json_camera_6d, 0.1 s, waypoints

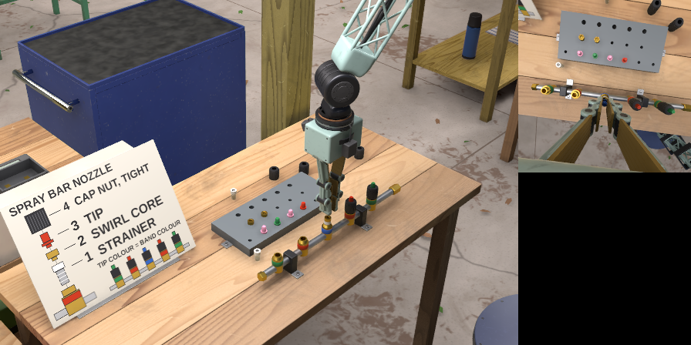R 175 77 1840, 0 82 57, 72 -40 57, 11. Base. Camera 1248, 0 -82 -57
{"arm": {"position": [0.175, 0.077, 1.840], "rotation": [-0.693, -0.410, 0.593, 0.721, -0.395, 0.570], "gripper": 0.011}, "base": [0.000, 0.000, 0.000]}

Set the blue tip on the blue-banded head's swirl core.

{"arm": {"position": [0.175, 0.084, 1.845], "rotation": [-0.693, -0.411, 0.592, 0.721, -0.392, 0.571], "gripper": 0.008}, "base": [0.000, 0.000, 0.001]}
